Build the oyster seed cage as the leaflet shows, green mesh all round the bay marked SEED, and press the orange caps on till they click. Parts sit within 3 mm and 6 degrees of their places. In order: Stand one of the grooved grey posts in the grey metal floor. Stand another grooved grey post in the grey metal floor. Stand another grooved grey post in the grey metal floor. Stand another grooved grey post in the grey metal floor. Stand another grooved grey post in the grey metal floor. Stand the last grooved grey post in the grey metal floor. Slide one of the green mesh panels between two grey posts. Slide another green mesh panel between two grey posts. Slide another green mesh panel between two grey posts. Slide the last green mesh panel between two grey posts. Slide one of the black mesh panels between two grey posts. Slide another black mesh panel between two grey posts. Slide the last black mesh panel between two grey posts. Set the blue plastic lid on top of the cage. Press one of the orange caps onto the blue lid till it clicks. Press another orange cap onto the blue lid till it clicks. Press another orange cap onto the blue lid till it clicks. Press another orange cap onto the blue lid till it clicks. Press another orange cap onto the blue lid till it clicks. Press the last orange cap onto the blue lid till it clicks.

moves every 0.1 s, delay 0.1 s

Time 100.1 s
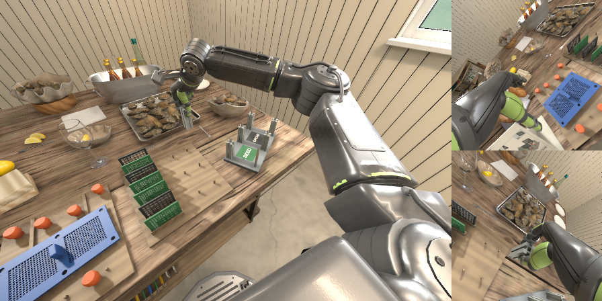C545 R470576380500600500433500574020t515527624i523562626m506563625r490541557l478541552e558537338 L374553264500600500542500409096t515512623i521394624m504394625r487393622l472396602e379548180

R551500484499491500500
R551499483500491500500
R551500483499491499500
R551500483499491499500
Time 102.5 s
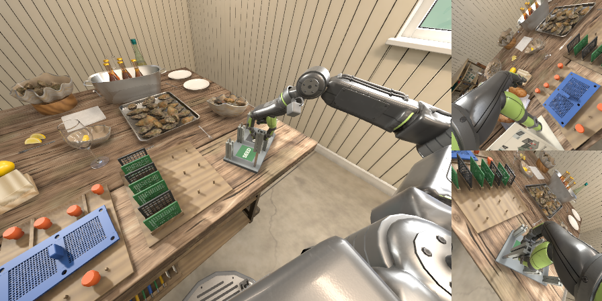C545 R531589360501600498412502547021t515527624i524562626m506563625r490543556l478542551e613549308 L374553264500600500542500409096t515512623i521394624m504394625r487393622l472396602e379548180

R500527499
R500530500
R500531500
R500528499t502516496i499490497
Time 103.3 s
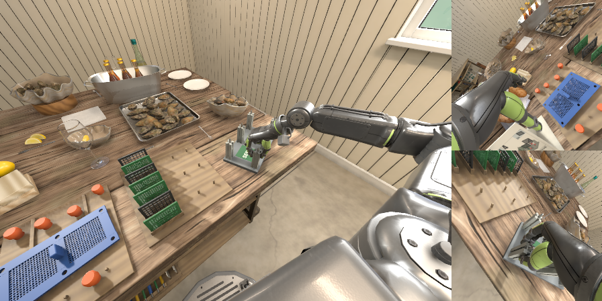C545 R532611360501600498412502547021t514527624i525562626m506564625r490543556l478542551e613553308 L374554264500600500542500409096t515512623i521394624m504394625r487393622l472396602e379549180

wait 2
Rm500492497
Rt503516496i498491497m500494498
R500499499t501505499i499497499m500498499
R500498499t500499500i500501500m500501500
R500497499t500497500i500503500m500503500
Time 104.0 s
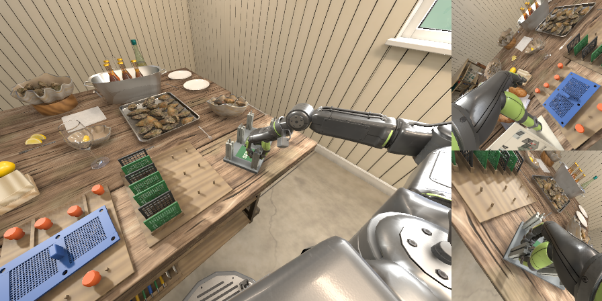C545 R532612360501600498412502547022t514526624i525563626m506564625r490543556l478542551e613553308 L374554264500600500542500409096t515512623i521394624m504394625r487393622l472396602e379549180

R500494499t500495500i500505500m500505500
R500488499t501490500i500514499m500511500r500498504l500498504
R500480500t501493500i499511499m500509500r500499503l500499503
R499469499t501497500i499507500r500498507l501498506
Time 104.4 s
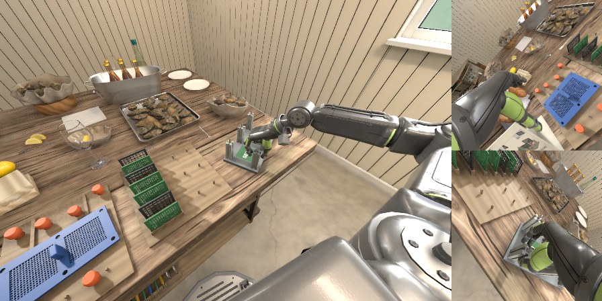C545 R531608360501600498412502547037t514519624i525572626m506572625r490542557l478540553e613552308 L374554264500600500542500409096t515512623i521394624m504394625r487393622l472396602e379549180

R496462497500501500500t501501500i499500500m500501500r500499504
R489466492500502500500l500500503
R480475485500503500500t501502500i500499500r500500504l500500503
R470487478500505500500t501506500i500498500m500498500r500500503
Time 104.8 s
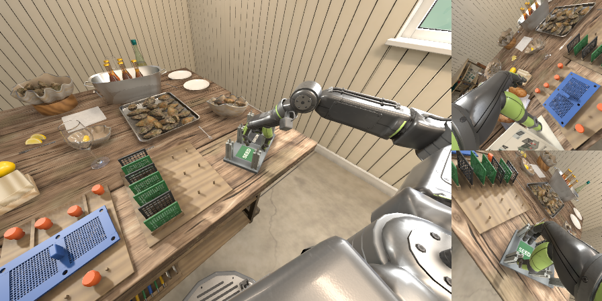C545 R528594357501600498413501549041t515519624i524575625m506575625r490540562l478539557e613550308 L374554264500600500542500409096t515512623i521394624m504394625r487393622l472396602e379549180

R462495472500506500500t500503500i500497500m501497500r500500503e485495517 Le500501500
R459498469500506500500t500506499m500497499r500500501l501500500e480495522
R459498469501507500500t500501500i500497500m500497500r500500501l501500500e476496525
R459499468500507501500t500505499r500500499e470494527
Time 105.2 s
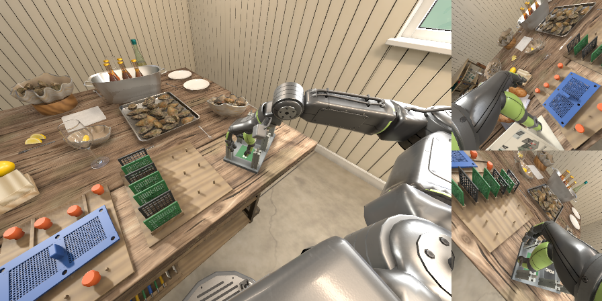C545 R512592345501600498417502556033t515524624i524572625m506572625r490540566l479539559e607548316 L374553264500600500542500409096t515512623i521394624m504394625r487393622l472396602e379548180

R458499468500507501500t500500501i500498500m500498501r500500501
R458500469500507501500t500505499i500497499m500498499r500500499
R458500468500507501500t500500501i500498500m500498500r500500501
R459499468500507501500t500505499i500497500m500497499r500500499
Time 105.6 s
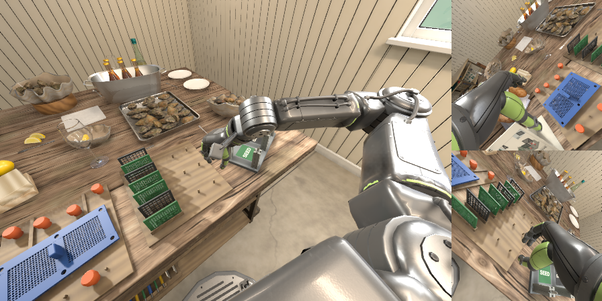C545 R493591331501600499424501565027t515527624i524569625m506569625r490540566l479539559e590545328 L374553264500600500542500409096t515512623i521394624m504394625r487393622l472396602e379548180

R459499468500507501500t500500501m500498501r500500501
R459499468500506501500t500505499m500498500r500500499e431489515
R460500468501506500500t499500500i500498500m500498500r500500501
R461501469501506500500t500504499i500497500r500500499
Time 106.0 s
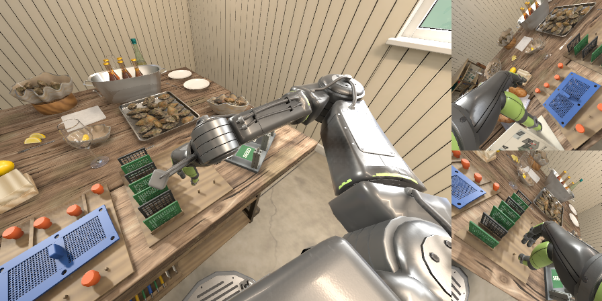C545 R475591317500600499430501572022t515529624i524567625m506567625r490540566l479539559e563542338 L374553264500600500542500409096t515512623i521394624m504394625r487393622l472396602e379548180

R464504471500506501500t500499500i500498500m500498500r500500501
R469509474500506501500t500503500r500500499
R474514478500505501500t500497500m500501500r500500501
R483516486t500503499i500497499m500498499r500500499e470507493
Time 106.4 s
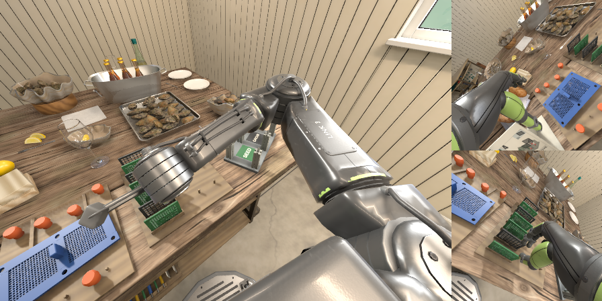C545 R460595305500600500437500578019t515531624i524564625m506565625r490540566l479539559e535541338 L374553264500600500542500409096t515512623i521394624m504394625r487393622l472396602e379548180

R493516493t500498500i500501500m501500500r500500501
R499510498500500500500t500499501i500501501
Ri500502501m500500501
R501499500
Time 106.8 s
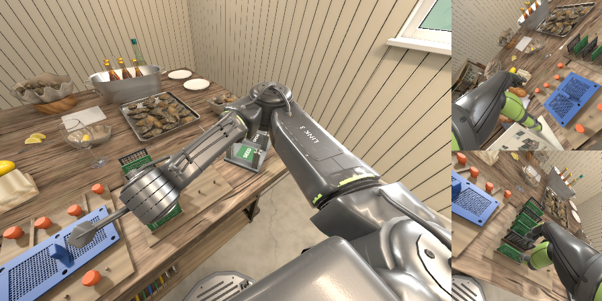C545 R456600302500600500439500579020t515529624i524565626m507565625r490540566l479539559e527545336 L374553264500600500542500409096t515512623i521394624m504394625r487393622l472396602e379548180

hold
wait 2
R502499500
R503499500
hold
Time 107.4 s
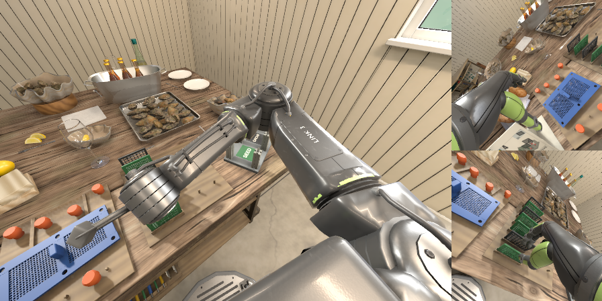C545 R456600302500600500438500579020t515529625i524565626m506564625r490540566l479539559e527545336 L374553264500600500542500409096t515512623i521394624m504394625r487393622l472396602e379548180

hold
R501499500
hold
R501503500
R502509501500501500500
R503516501
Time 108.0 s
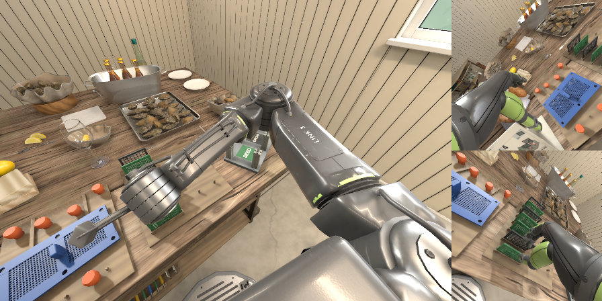C545 R457601302500600500438500579020t515529625i524565626m506564625r490540566l479539559e527545336 L374553264500600500542500409096t515512623i521394624m504394625r487393622l472396602e379548180

R502521501500501501500
R502521501t500506500i500494500m500495500
R501518500
R501512500i500494500m500495500
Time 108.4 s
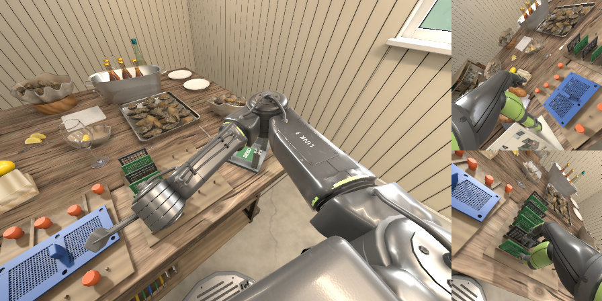C545 R457609303500600500440500580019t515530625i524564626m506564625r490540566l479539559e527551336 L374553264500600500542500409096t515512623i521394624m504394625r487393622l472396602e379548180

R501505499t500505500i500493500m500495500
Rt500505500i500494500m500495500
Rt500505500i500493500m500495500
R501499500t500505500m500494500
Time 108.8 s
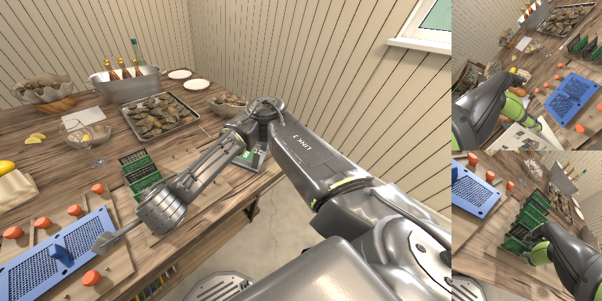C545 R457613303500600500440500580004t515537625i524555626m506557626r490540566l479539559e527553336 L374553264500600500542500409096t515512623i521394624m504394625r487393622l472396602e379548180

Rt500504499i499496499m500498499
Rt501512496i498493497m500496497r500500498l500500498
Rt502519491i497491495m499493495r500500497
R501495500t502521491i497490495m499492495l501500497e499495500
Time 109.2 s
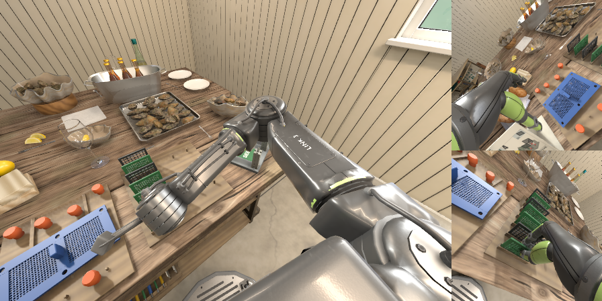C545 R457613303500600500440500580000t515539625i524553626m506554625r490540565l479539559e527553336 L374553264500600500542500409096t515512623i521394624m504394625r487393622l472396602e379548180

R501486500t502521491i497488495m499491495r500500497e499489501
R501476499t503520492m500491496r500500497l501501497e500484500
R502467499e500480499
R502458500r500500497l500500498e501476498
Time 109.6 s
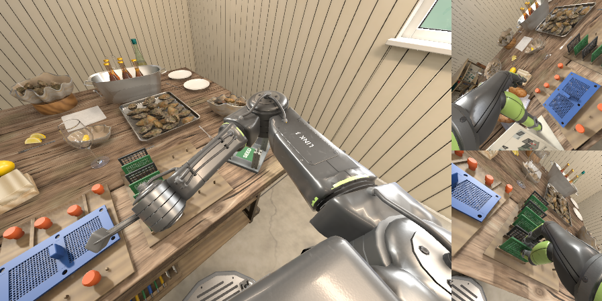C545 R457607303500600500440500580000t515540624i524553626m506554625r490540562l479540556e527549336 L374553264500600500542500409096t515512623i521394624m504394625r487393622l472396602e379548180

R501451500r500500497l500500498e503471498
R502452501
R505456504r500501497l500501498
R510467513500498499500
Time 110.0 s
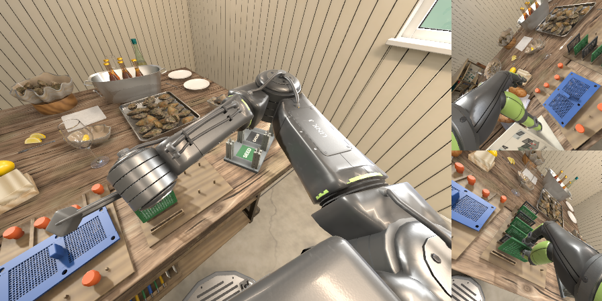C545 R457588303500600500440500580000t515540624i524553626m507554625r490540559l479540553e529537335 L374553264500600500542500409096t515512623i521394624m504394625r487393622l472396602e379548180

R517479524500496500500
R524489533500495500500r499501499l500501499
R529496540500494500500
R530499543500494501500
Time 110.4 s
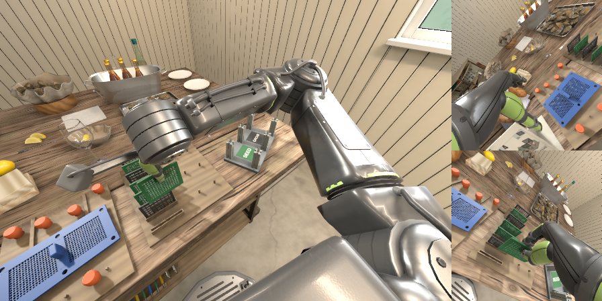C545 R465577315500600500435500576000t515540624i524553626m507554625r490541557l478541552e549536338 L374553264500600500542500409096t515512623i521394624m504394625r487393622l472396602e379548180

R530500543501494501500r500502499e556512498
R531499543501493500500e553509493
R531499543501493500500
R531500544501494500500
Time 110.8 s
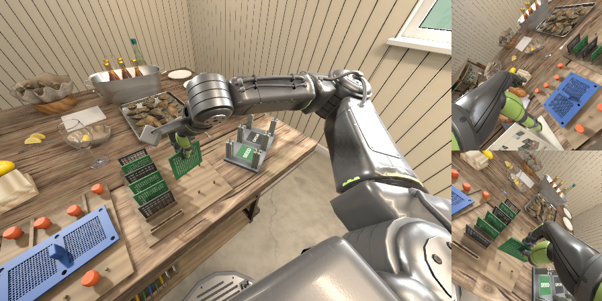C545 R476577332499600501428499570000t515540624i524553626m507554625r490543556l478542551e567540337 L374553264500600500542500409096t515512623i521394624m504394625r487393622l472396602e379548180

R531500544500494500500
R531499543500493500500
R531499543501493500500
R531500543501493500500
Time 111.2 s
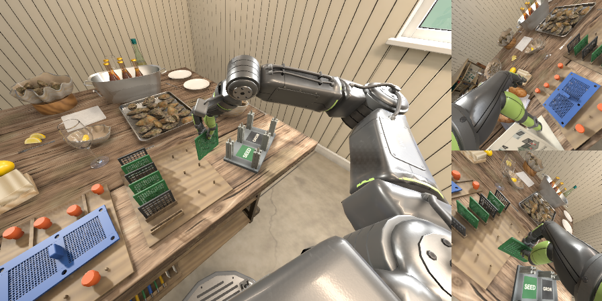C545 R489577351498600501422498562000t515540624i524553626m507554625r490543556l478542551e584545332 L374553264500600500542500409096t515512623i521394624m504394625r487393622l472396602e379548180

R530499543501493501500
R530500542501494500500e512502493
R529501540501494500500e508501495
R526504537501494500500
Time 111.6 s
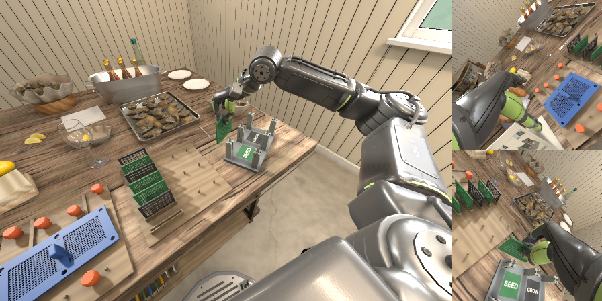C545 R502578370497600501416497554000t515540624i524553626m507554625r490543556l478542551e591547328 L374553264500600500542500409096t515512623i521394624m504394625r487393622l472396602e379548180

R523509533501495500500
R517512524500496500500
R511515514500497500500
R506512506
